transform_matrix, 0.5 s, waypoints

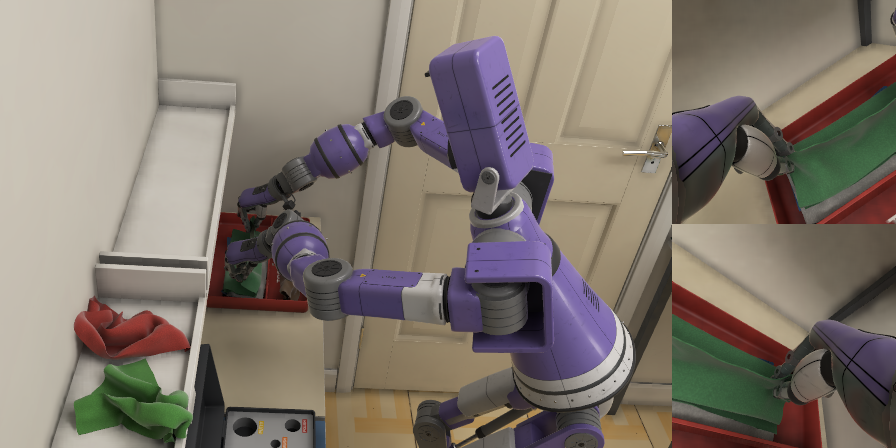R 657 -327 68, 7 -9 -99, 100 1 7, 0, tips 14 40 125, 24 49 125, 5 49 127, -10 43 56. L 623 -130 74, 7 -13 -99, -99 -9 -6, 0, tips 14 -41 125, 25 -48 125, 7 -49 126, -10 -43 56. Base. Camera 241 1267 1305, 10 -80 -59, -98 -19 9
right matrix: -0.004 0.998 0.070 0.657 0.996 0.010 -0.089 -0.327 -0.089 0.070 -0.994 0.068; gripper: 0.000; thumb: 0.014 0.040 0.125; index: 0.024 0.049 0.125; middle: 0.005 0.049 0.127; ring: -0.010 0.043 0.056
left matrix: 0.079 -0.994 0.074 0.623 -0.988 -0.088 -0.130 -0.130 0.136 -0.062 -0.989 0.074; gripper: 0.000; thumb: 0.014 -0.041 0.125; index: 0.025 -0.048 0.125; middle: 0.007 -0.049 0.126; ring: -0.010 -0.043 0.056
base: 0.000 0.000 0.000

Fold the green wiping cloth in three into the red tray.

right matrix: -0.005 0.999 0.043 0.666 0.996 0.009 -0.091 -0.326 -0.091 0.042 -0.995 0.057; thumb: 0.017 0.061 0.117; index: 0.020 0.040 0.122; middle: 0.005 0.038 0.120
left matrix: 0.084 -0.995 0.048 0.635 -0.987 -0.090 -0.130 -0.127 0.134 -0.037 -0.990 0.061; thumb: 0.017 -0.061 0.117; index: 0.021 -0.040 0.122; middle: 0.005 -0.040 0.121; ring: -0.010 -0.042 0.056
